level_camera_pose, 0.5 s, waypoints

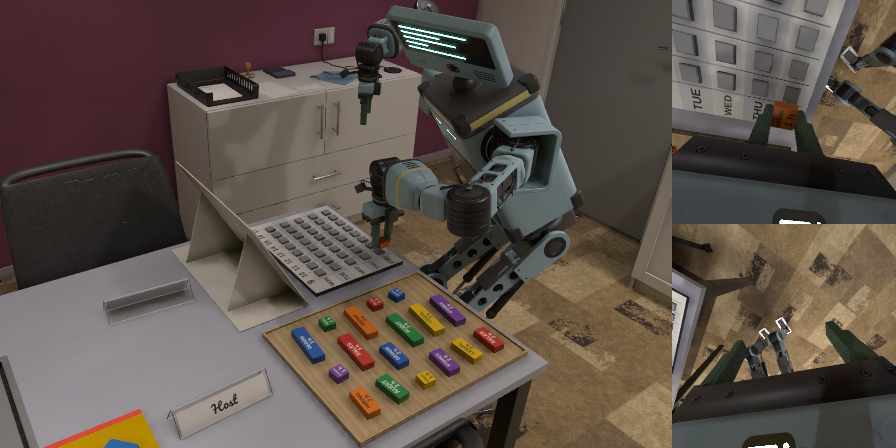R 128 715 2004, 1 100 -1, 16 1 99, 110. L 159 879 1457, 1 100 0, 82 -1 57, 30. Base. Camera 945, 2 50 87, 100 -4 0
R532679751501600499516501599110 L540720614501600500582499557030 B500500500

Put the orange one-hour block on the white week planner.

R532679751501600499517500599110 L538722617500600500582500557020
